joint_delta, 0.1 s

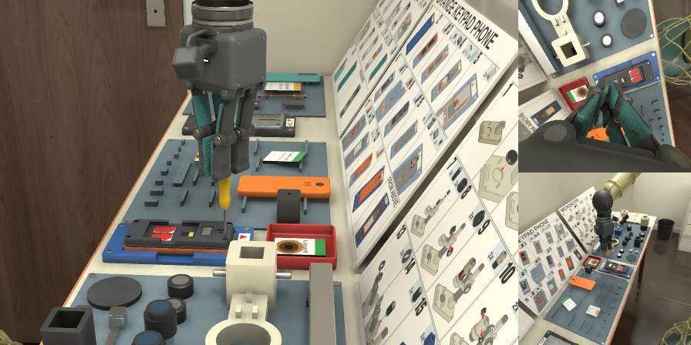R joints 112 44 58 118 -83 -68 -163, 638 -156 123, -1 0 -100, -78 62 1, 6. Torso joints 678. Base. Camera 726 -852 404, -7 92 -39, 100 7 0

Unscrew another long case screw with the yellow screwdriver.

R499500499500499502496494 B500500500
